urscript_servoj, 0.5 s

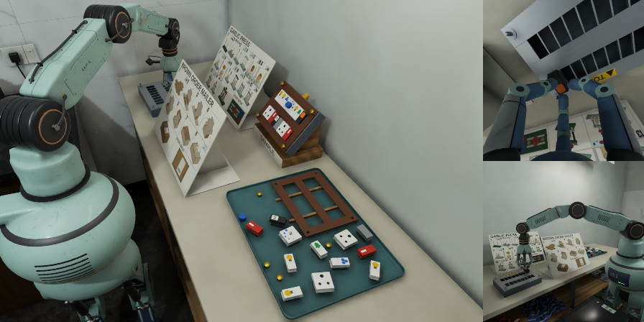R joints 34 64 49 3 64 14, 559 -387 87, 0 0 -100, 65 -76 0, 22, tips 0 -20 146, 16 9 145, -16 9 145. Torso joints 317. Base. Camera -795 -256 792, 73 -23 -64, -30 -95 0
servoj([0.6017, 1.1097, 0.8481, 0.0537, 1.1217, 0.2389])
rq_move(216)
set_thumb([0.000, -0.020, 0.146])
set_index([0.016, 0.009, 0.145])
set_middle([-0.016, 0.009, 0.145])
set_torso([0.317])
set_base([0.000, 0.000, 0.0000])

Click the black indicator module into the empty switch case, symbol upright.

servoj([0.6007, 1.1197, 0.8468, 0.0554, 1.1135, 0.2648])
set_thumb([0.000, -0.020, 0.147])
set_index([0.017, 0.010, 0.147])
set_middle([-0.018, 0.010, 0.146])
